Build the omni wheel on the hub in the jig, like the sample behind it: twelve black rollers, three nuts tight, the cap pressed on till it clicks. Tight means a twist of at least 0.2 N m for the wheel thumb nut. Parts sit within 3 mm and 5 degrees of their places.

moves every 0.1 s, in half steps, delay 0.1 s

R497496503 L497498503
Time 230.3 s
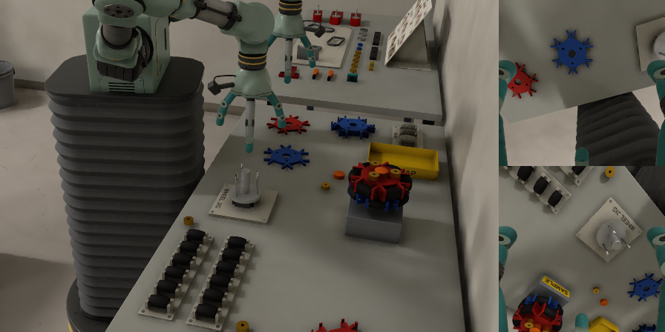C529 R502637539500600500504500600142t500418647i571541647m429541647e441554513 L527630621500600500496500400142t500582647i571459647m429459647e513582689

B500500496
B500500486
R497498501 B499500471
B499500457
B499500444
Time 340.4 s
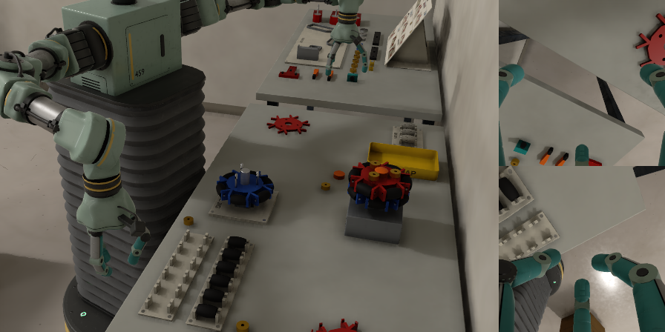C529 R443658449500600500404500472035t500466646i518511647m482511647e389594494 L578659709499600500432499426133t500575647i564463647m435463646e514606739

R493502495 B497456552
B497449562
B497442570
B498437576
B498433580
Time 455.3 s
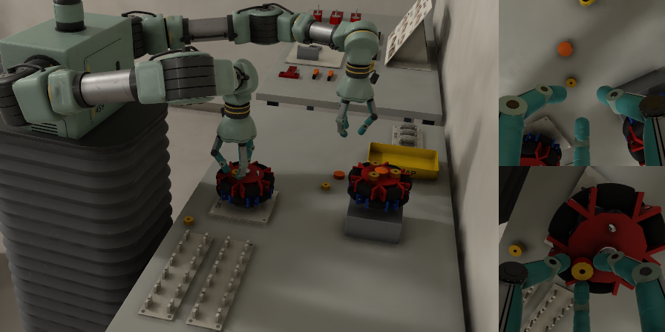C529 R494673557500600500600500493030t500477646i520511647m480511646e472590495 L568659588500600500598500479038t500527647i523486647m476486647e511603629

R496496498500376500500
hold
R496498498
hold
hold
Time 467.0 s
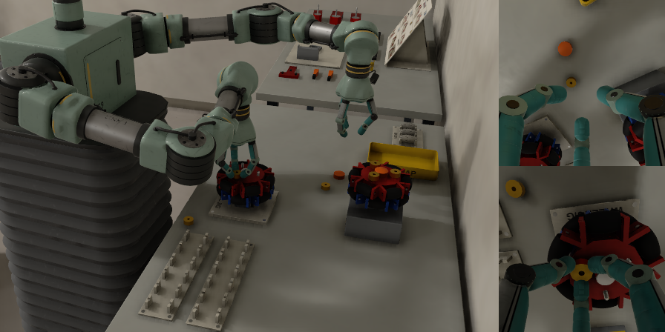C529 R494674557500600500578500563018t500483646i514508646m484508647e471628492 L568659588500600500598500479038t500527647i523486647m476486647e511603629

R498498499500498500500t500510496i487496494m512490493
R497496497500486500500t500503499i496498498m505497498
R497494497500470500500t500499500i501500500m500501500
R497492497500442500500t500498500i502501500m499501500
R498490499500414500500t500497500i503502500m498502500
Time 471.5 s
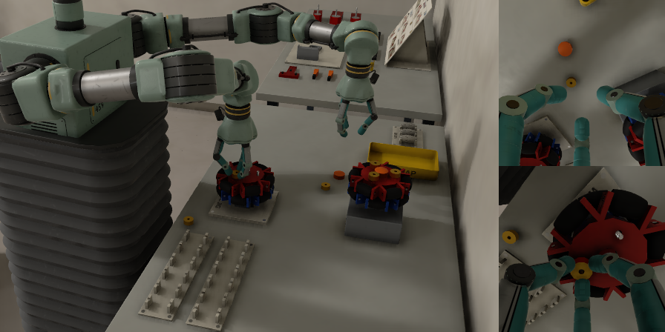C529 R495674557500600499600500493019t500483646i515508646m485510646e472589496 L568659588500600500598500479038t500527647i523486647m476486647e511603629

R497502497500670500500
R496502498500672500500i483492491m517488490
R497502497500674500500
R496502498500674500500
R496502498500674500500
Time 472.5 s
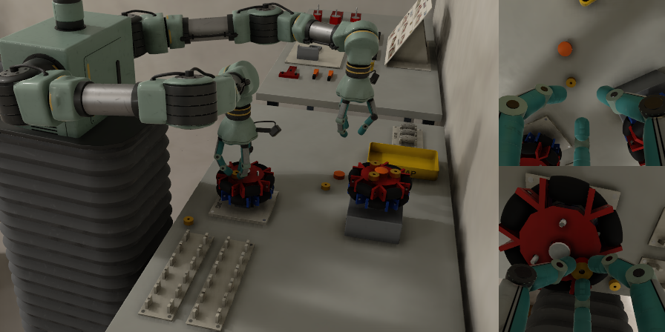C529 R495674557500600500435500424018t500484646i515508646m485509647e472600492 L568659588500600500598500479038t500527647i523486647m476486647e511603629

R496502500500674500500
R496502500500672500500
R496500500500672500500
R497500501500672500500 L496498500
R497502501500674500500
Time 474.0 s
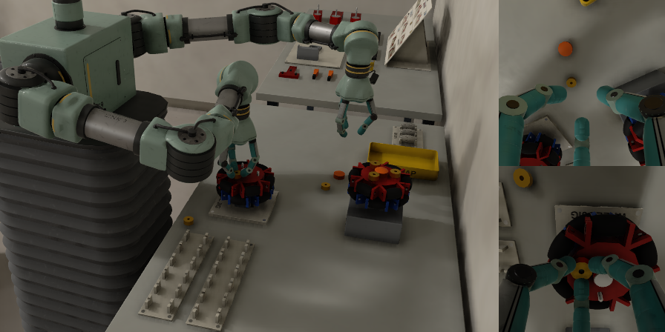C529 R494674557500600500571500570018t500484647i514509646m484508647e472626492 L568659588500600500598500479038t500527647i523486647m476486647e511603629

hold
hold
hold
R501498498501486498500t500511495i487495493m513491493
R501496498501470498500t500504498i495498498m505497498
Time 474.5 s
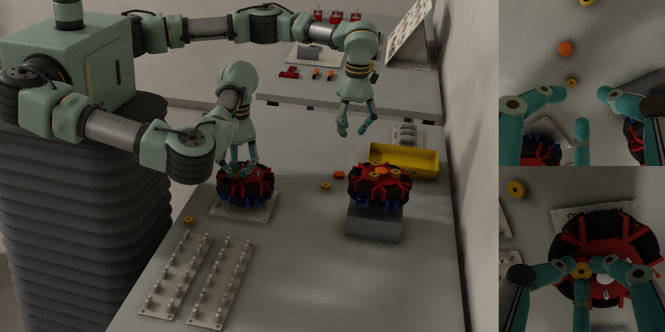C529 R494674557500600500578501563018t500484647i514509646m484508647e472628492 L568659588500600500598500479038t500527647i523486647m476486647e511603629

R501494498501442498500t500499500i501500500m499500500
R499492497500414500500t500498500i502501500m499501500
R499492497500382500500t500497500i503502500m498502500
R498494499500358500500t500497500i503502500m497503500
R498496499500342500500t500495500i504502500
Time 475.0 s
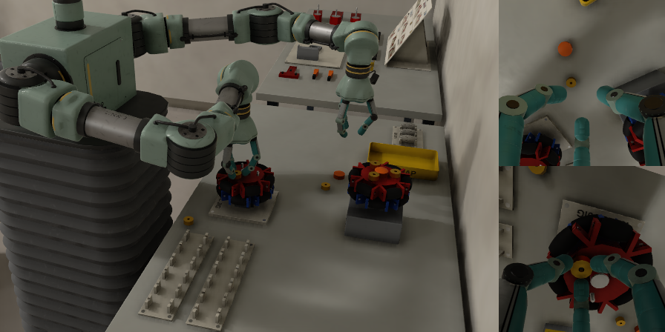C529 R495674557500600500542500591024t500480647i516510647m482510647e472624491 L568659588500600500598500479038t500527647i523486647m476486647e511603629

R496496498500336500500t500497500
R496496498501334498500
R496496498501332498500
R496496498500332500500i501500500
R498498499500332500500
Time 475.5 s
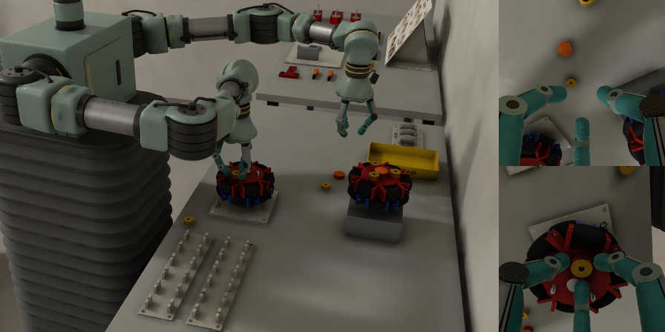C529 R495673557500600500441500581031t500476647i520512647m480512647e473614490 L568659588500600500598500479038t500527647i523486647m476486647e511603630

R496498498500332500500
R496498498500332500500e500464504
R496496498500332500500
R496496498500332500500
R498496499500332500500
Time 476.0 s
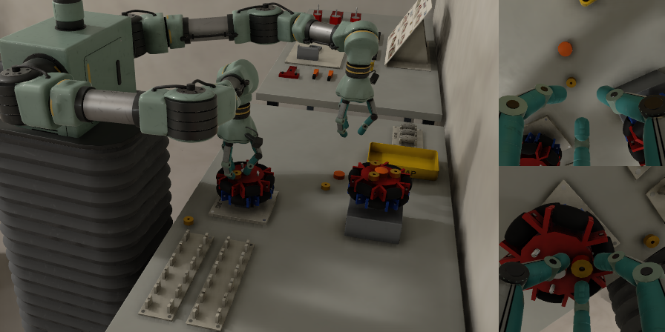C529 R495673557500600500401500486031t500477647i520512647m480512647e473605491 L568659588500600500598500479038t500527647i523486647m476486647e511603630

R498498499500338500500
R498498499500378500500
hold
hold
hold
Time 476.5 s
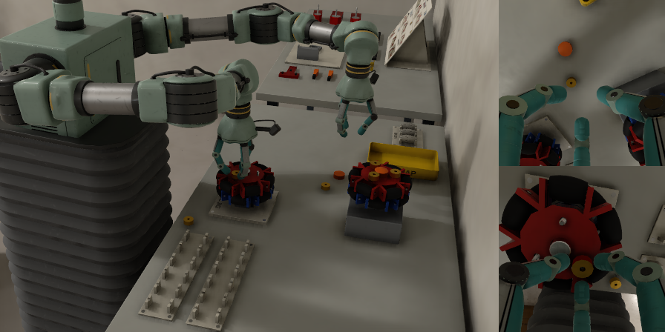C529 R495673557500600499444499417031t500477647i520512647m480512647e473599492 L568659588500600500598500479038t500527647i523486647m476486647e511603630

hold
hold
R496500498502512501500t500505500i496498500m505497500
R496502498502530501500t500512500i490494500m510494500
R496504498500558500500t500505498i495497498m506497497
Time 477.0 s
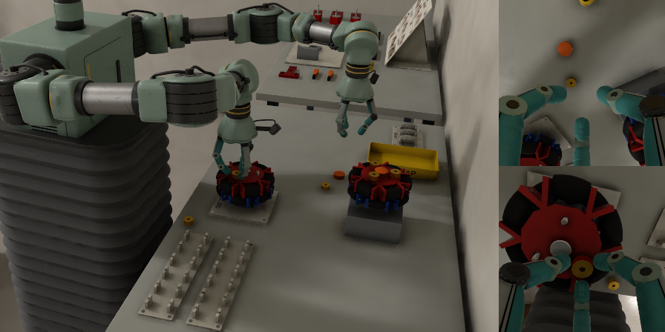C529 R495673557500600500444500417027t500479647i519511647m482510647e473599492 L568659588500600500598500479038t500527647i523486647m476486647e511603630

R498506499500586500500t500509496i489494495m512493494
R498506499500618500500m509494495
R498504499500644500500e501546492
R496502498500660500500
R496502498500670500500t500504499i492498498m506494497
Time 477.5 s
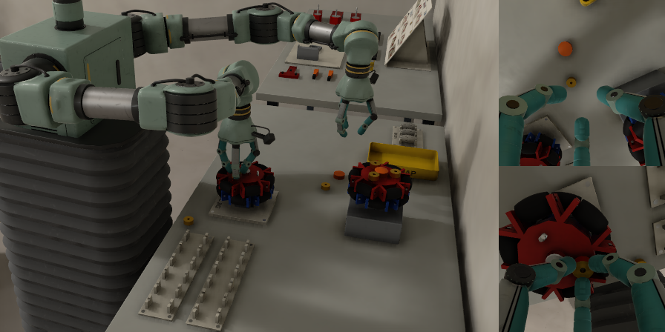C529 R495674557500600500406500467018t500484646i516508646m486509646e473603491 L568659588500600500598500479038t500527647i523486647m476486647e511603630

R496502498500672500500
R496502498500674500500i492498497
R496504498500674500500t500505498
R498504499500674500500i492499497
R498502499500674500500
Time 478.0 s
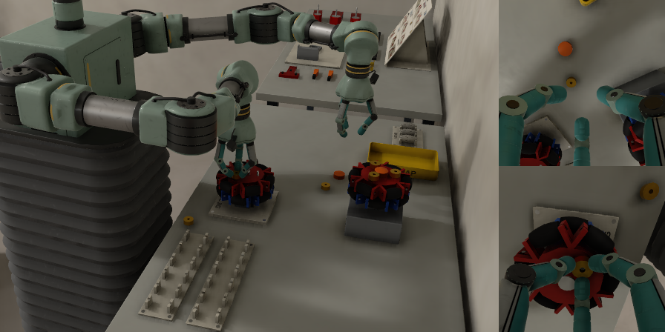C529 R495674557500600500428500569018t500483647i516508646m486509646e473611490 L568659588500600500598500479038t500527647i523486647m476486647e511603630

R497502501500674500500
R497502501500674500500
R497502501500672500500e496562509
R498502499502660501500i490502497m504493497
R498502499502646501500
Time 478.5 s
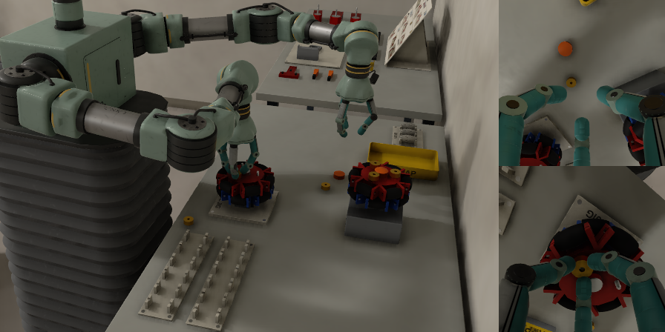C529 R495674557500600500529500596018t500483646i517506646m488510646e472620491 L568659588500600500598500479038t500527647i523486647m476486647e511603630

R496504498500624500500m501491497e491572516
R496504498500588500500
Ri493499498m501493499
Ri493499497m501498500
hold
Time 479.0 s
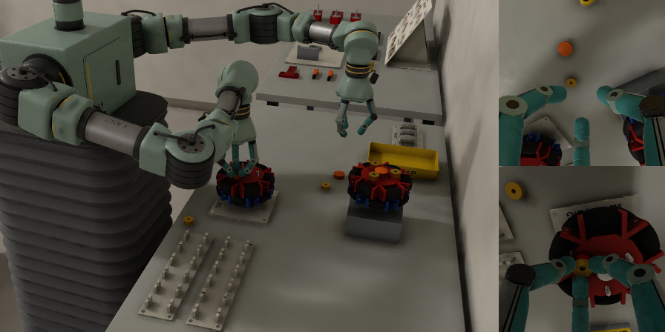C529 R495674557500600500581500558016t500484646i515508646m487505645e471630493 L568659588500600500598500479038t500527647i523486647m476486647e511603629

hold
hold
R497502501500498500500t500504498i495499498m501499500
R497500501500496500500t500501500i499500500m500499500
R497498501500488500500t500499500i501501500m499500500
R497496501500476500500t500497500i502501500m498501500
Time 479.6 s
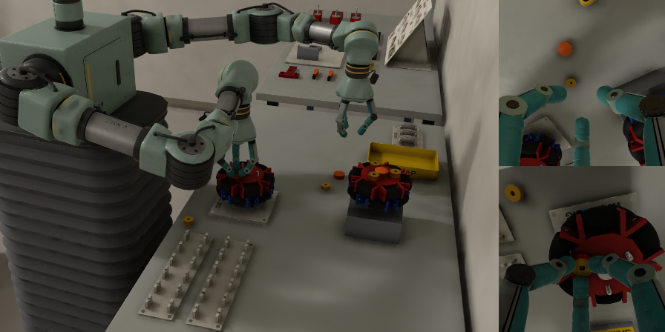C529 R495673557500600500582500557016t500483646i515508646m487506645e471631493 L568659588500600500598500479038t500527647i523486647m476486647e511603629

R497496501500454500500t500496500i503502500m496502500
R496496500500430500500t500495500i505503500m495503500
R496496498500400500500t500495500i504503501m494505501
R496496498500376500500i503502501
R497498497500360500500m497503501
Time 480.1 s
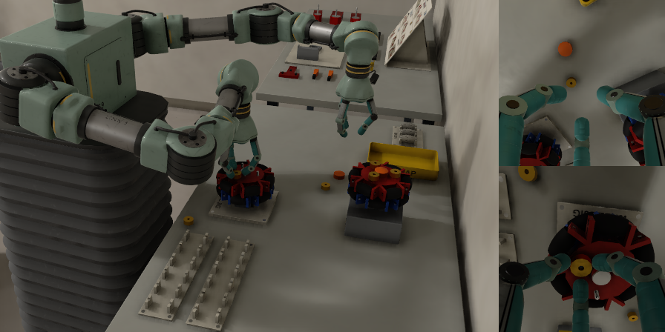C529 R495673557500600500555500584028t500477646i520511646m482509645e472628492 L568659588500600500598500479038t500527647i523486647m476486647e511603630

R498498499500354500500m498502501
R498498499500350500500i501501500e503460493
R498496499500350500500
R496496498500348500500
R496496498500348500500
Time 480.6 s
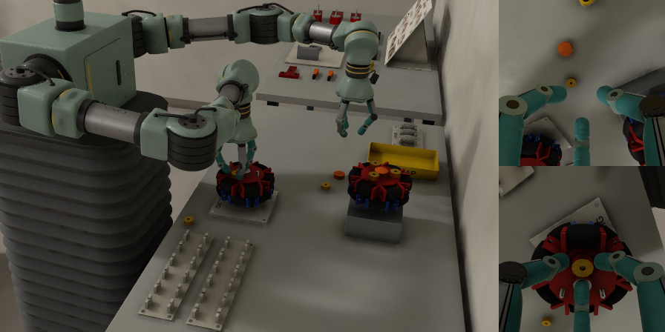C529 R495673557500600500464500593032t500476646i521512646m479512646e472620491 L568659588500600500598500479038t500527647i523486647m476486647e511603630

R496498498500348500500
R496498498500348500500
R496498498500348500500
R496498498500356500500
R498496499502392501500
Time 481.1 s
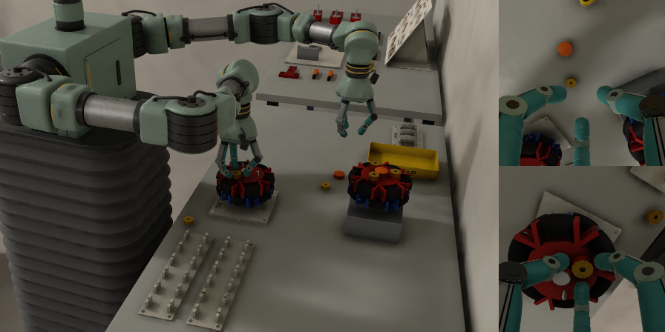C529 R495673557500600500402500522032t500476646i521512646m479512646e473611490 L568659588500600500598500479038t500527647i523486647m476486647e511603630

R498496499502434501500
hold
hold
hold
hold
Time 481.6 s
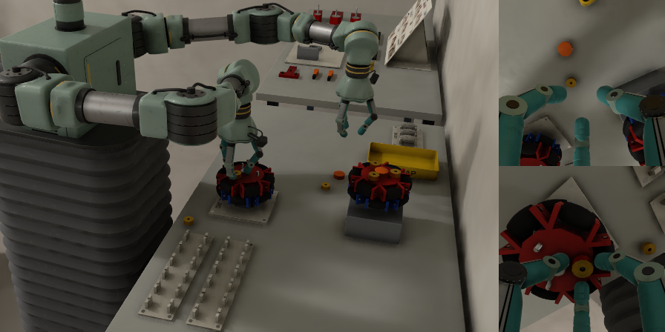C529 R495673557499600500401499484032t500476646i521512646m479512646e473607491 L568659588500600500598500479038t500527647i523486647m476486647e511603630

R496502498t500504500i497498500m503498500
R496506498i496498500m504498500
R496510498501502498500t500504500i496498500
R496510498t500504500i496498500m504498500
R496508498500504500500t500504500i496498500m504498500
R496504498500506500500t500504500i499499500m499500500
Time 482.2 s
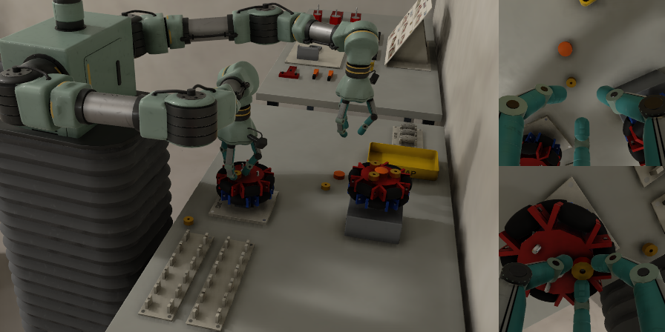C529 R495675557500600500401500484024t500481646i517510646m483510646e473608490 L568659588500600500598500479038t500527647i523486647m476486647e511603630

R498502499500512500500t500500499i499499499m501499499
R498500499500516500500t500508496i489494494m511493494
R496500498500524500500t500515492i480488488m521488488
R496498498500532500500
R496498498500538500500t500513494i482490490m518489490
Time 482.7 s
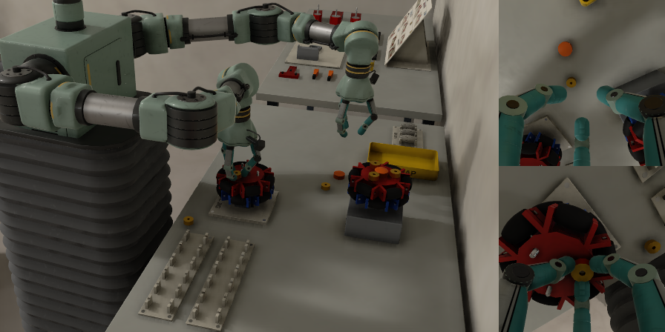C529 R495675557500600500400500492019t500483646i515509646m485509646e473609490 L568659588500600500598500479038t500527647i523486647m476486647e511603630

R498498499500542500500i482491490m517489490
R498498499500544500500t500515493i480491489m517488489
R496498498500544500500t500517492i477491487m519486488e500520500 Le499502491
R496498498500544500500t500518490i474490484m521484485
R496498498500544500500t500519489i472489483m522483484
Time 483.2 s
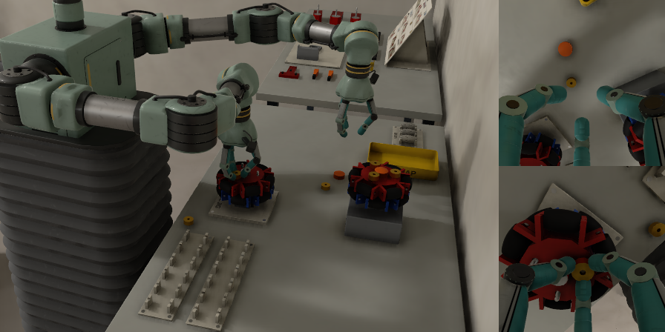C529 R495675557500600500402500517018t500484646i517507646m487510645e473611490 L568659588500600500598500479038t500527647i523486647m476486647e511603630

R497498497500544500500
R497496497500544500500i472490483m521483485
R496496498500536500500
R496496498500528500500
R496496498500520500500
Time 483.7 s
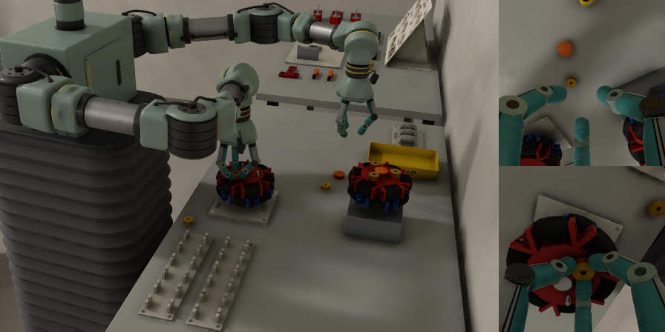C529 R495675557500600500410500543018t500484645i517507646m487510645e473614490 L568659588500600500598500479038t500527647i523486647m476486647e511603630

R496496498500518500500i471491483m520482485
R496496498500516500500
R496496498500516500500
R496496498500514500500
R496498498500516500500i471492483
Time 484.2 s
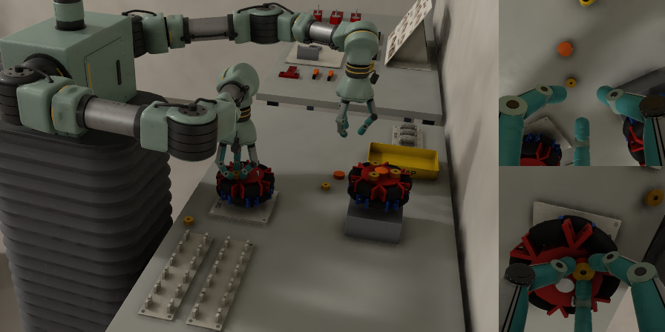C529 R495675557500600500416500554018t500484645i517507646m487510645e473614490 L568659588500600500598500479038t500527647i523486647m476486647e511602630

R496498498500514500500
R494496498500516500500t501518490i470493483m519481485
R494496498500514500500
R494496498500514500500
R496498498501512498500
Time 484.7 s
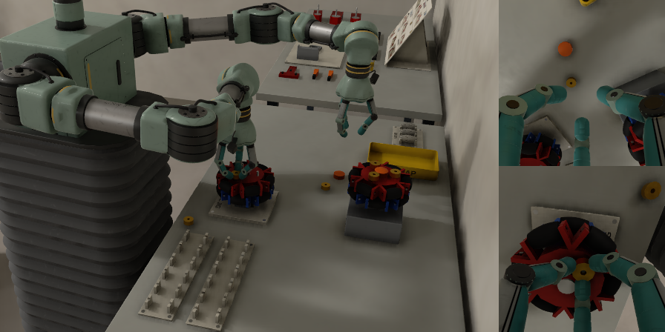C529 R495675557500600500421500561017t500484645i516508646m486508645e473615490 L568659588500600500598500479038t500527647i523486647m476486647e511602630

hold
hold
R496496498500502500500
hold
hold
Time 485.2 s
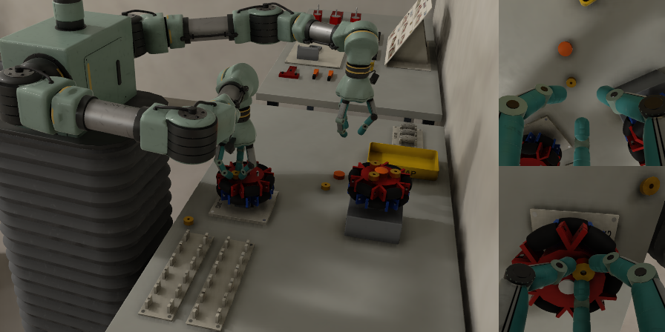C529 R495675557500600500424500565017t500484645i516508646m486508645e473616490 L568659588500600500598500479038t500527647i523486647m476486647e511602630

R496494498500498500500t501514493i478491488m516487489
R496490498500496500500t500505498i491498497m506495497
R496486498500488500500t500499500i500501500m499500500
R496482498500478500500t500498500i501502500m498501500
R496484498501456498500t500497499i502502499m498501499
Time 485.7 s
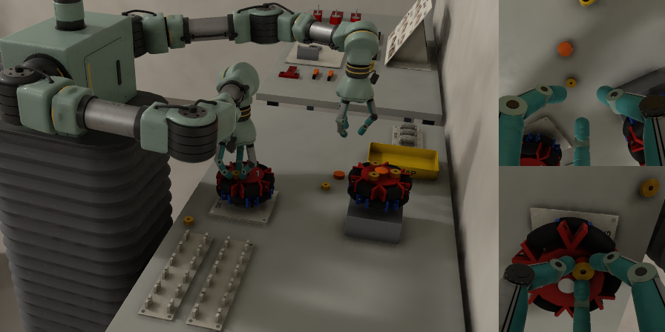C529 R495675557500600500422500562021t500482646i518508647m484509646e473615490 L568659588500600500598500479038t500527647i523486647m476486647e511602630

R496488498501434498500t500497499i503502499m498502499
R496494498501416498500t500497500m497502500
R498498499500406500500t500497501i502502501m497502501
R498498499500402500500t500497501m497502501
R498498499500404500500
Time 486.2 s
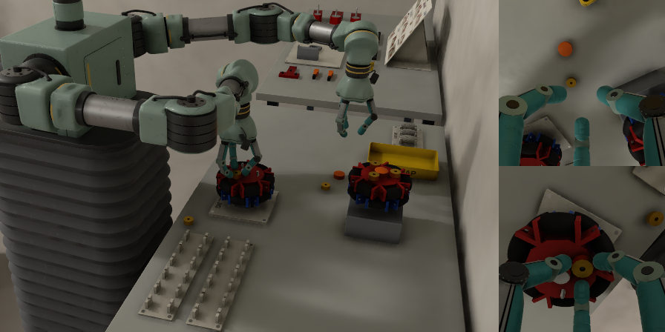C529 R495673557500600500402500522029t500478646i521511646m481511646e473610490 L568659588500600500598500479038t500527647i523486647m476486647e511603630

R498496499500428500500
hold
hold
R496498498
hold
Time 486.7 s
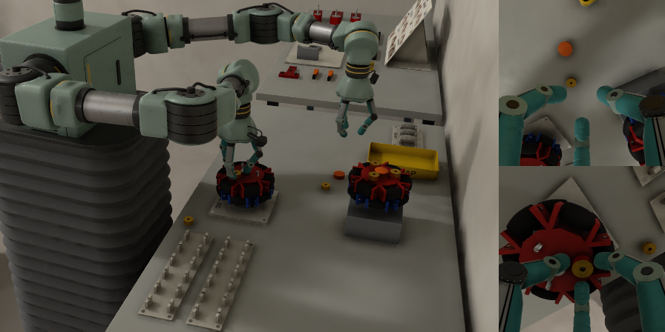C529 R495673557500600500401500484032t500477646i521512647m480512646e473607491 L568659588500600500598500479038t500527647i523486647m476486647e511603630

hold
R496502498t500504501i495498500m503498501
R496506498
R496508498t500505500i495498500m504498500
R498510499500502500500t500506500i495497500m505497500
R498506499500504500500t500506500i495497500m505497500
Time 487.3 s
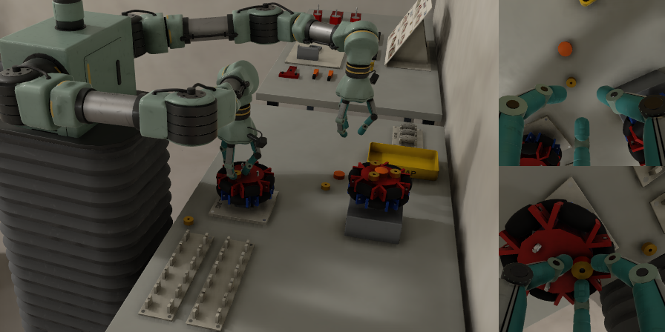C529 R495674557500600500401500484024t500480647i517510647m482510647e473607491 L568659588500600500598500479038t500527647i523486647m476486647e511603630

R498504499500506500500t500503499i495497498m505497498
R496502500500510500500t500510494i485491491m515491491
R496502500500516500500t500518489i476486483m524486483
R496502498500524500500t500520488i473485481m526485482e501520498
R496500498500534500500m525486483
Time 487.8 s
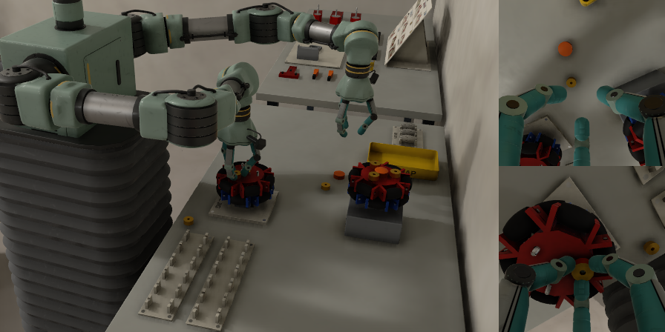C529 R495675557500600500401500488018t500484646i515508646m485508646e473608491 L568659588500600500598500479038t500527647i523486647m476486647e511603630

R496500498500540500500
R496498498500542500500i473487482
R496500498500544500500i473488482
R496498498500544500500
R496498498500544500500t500519490i472490482m522482484
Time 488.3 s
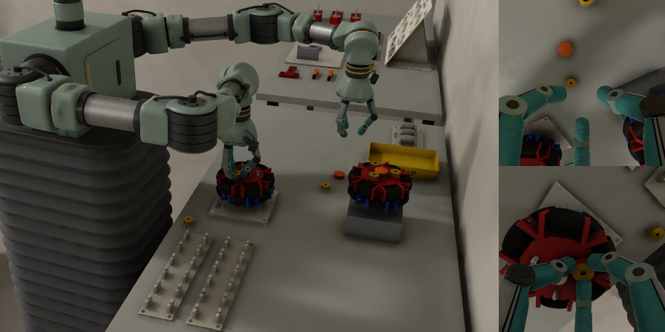C529 R495675557500600500401500512017t500484646i516506646m487511646e473611491 L568659588500600500598500479038t500527647i523486647m476486647e511603630

R496498498501544498500
R496498498501544498500i471493483m521480484
R496498498501544498500i470495483
R496498498500544500500i470496483m519478483
R496498500500542500500
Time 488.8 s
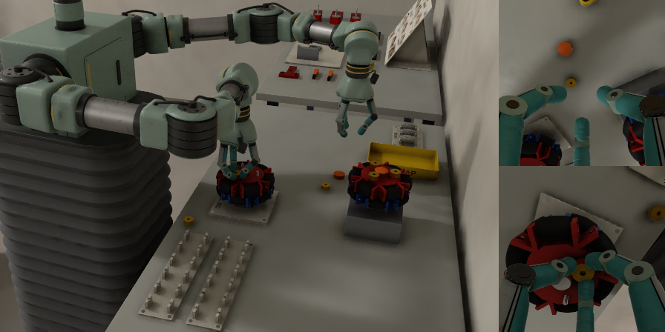C529 R495675557500600500408500539017t500485645i516503645m488513646e473613490 L568659588500600500598500479038t500527647i523486647m476486647e511603630

R497498501500536500500i469499483m518475483
R497498501500528500500
R497498501500522500500t501518490i468501483m516473483
R497498501500518500500
R497498501500516500500t501518490i467502483m516472483
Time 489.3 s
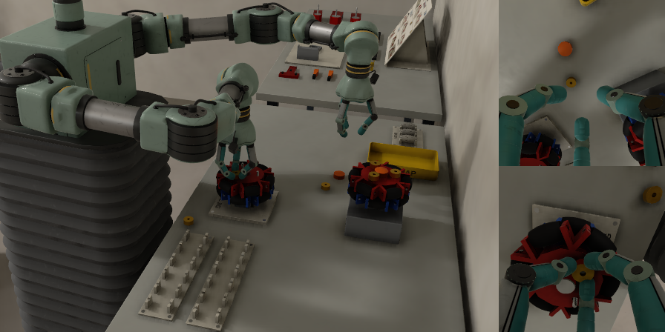C529 R495675557500600500419500558017t500485645i516502645m489513645e473615490 L568659588500600500598500479038t500527647i523486647m476486647e511603630

R498498499500498500500
Rt501518490i467504483m515471483
Rt501518490i467505483m515470483
Rt501518490m515470482
Rt501518490
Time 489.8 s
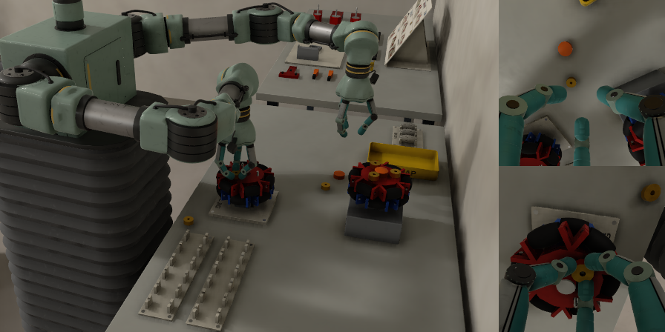C529 R495675557500600500419500559017t500485645i516503645m488512646e473615490 L568659588500600500598500479038t500527647i523486647m476486647e511603630

R498498499t501518490m516470482
Rt501518490
Rt502518490m517470481
Rt502518490
Rt501517491i471499484m519475482
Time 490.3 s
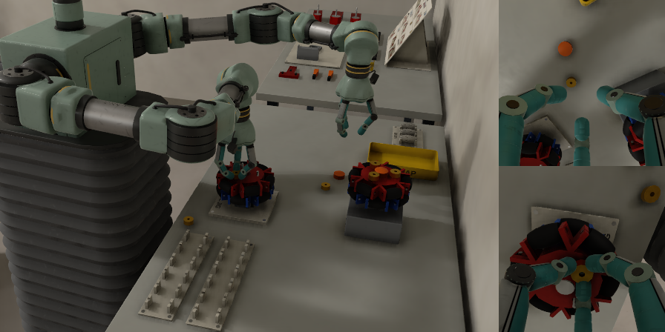C529 R494675557500600500419500559017t500485645i515505645m485511646e473615490 L568659588500600500598500479038t500527647i523486647m476486647e511603630

Rt501508496i487498494m510490494
Rt500499500i501500500m501500500
R499498502t500498500i501501500m499501500
Rt500497500i502503500m497501500
Rt500497500i502503500m496501500
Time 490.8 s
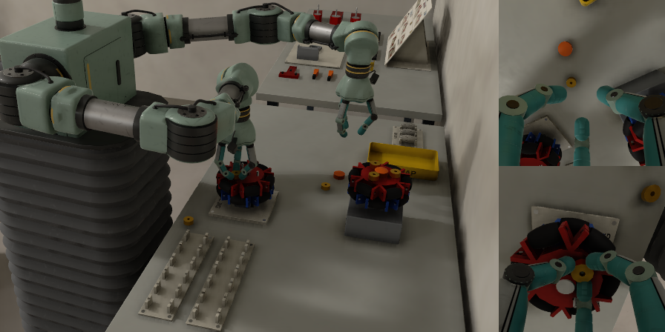C529 R495675557500600500419500559021t500483646i517504646m485512646e473615490 L568659588500600500598500479038t500527647i523486647m476486647e511603630

Rt500492500i506507500m493502500
Ri506509500
Rt500494501i504507501
Ri502503501m498500500
hold
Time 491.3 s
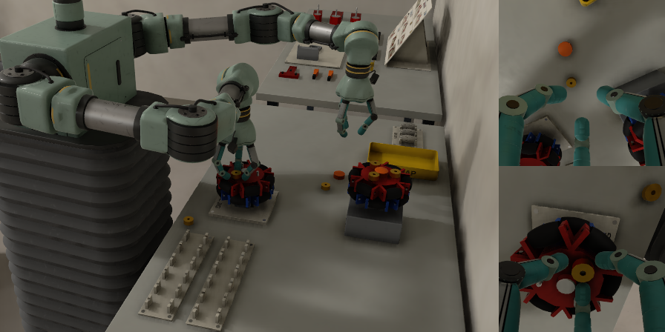C529 R495675557500600500419500559037t500474646i523513646m478514646e473615490 L568659588500600500598500479038t500527647i523486647m476486647e511603630

hold
R496496498m499500500
L492506499500492500500
L486520496500480500500
R496492498 L472550495500456500500
R497486497 L459580489500430500500
R492476488 L446612488500406500500
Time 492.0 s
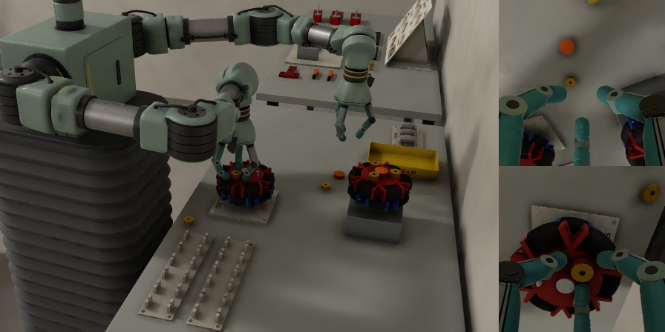C529 R495675557500600500419500559039t500473647i524513647m476514646e473615490 L566663588500600500600500491038t500527647i523486647m476486647e511604631

R486468477 L441636486500390500500
R473460452 L443642487500394500500
R459456428 L449634487500408500500
R443454398 L463606491500436500500
R430456373 L476574494501462498500
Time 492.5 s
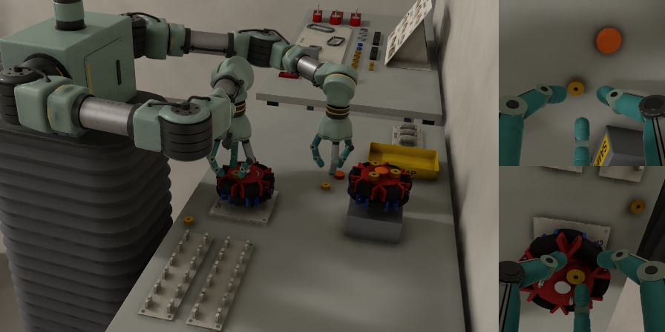C529 R491669550500600500419500559039t500473647i524513647m476514646e471611485 L557688585499600501586500551038t500527647i524486647m476487647e509622637

R417460352 L486542496
R411464341
R407466335 L496506498
R406468332
R406468332
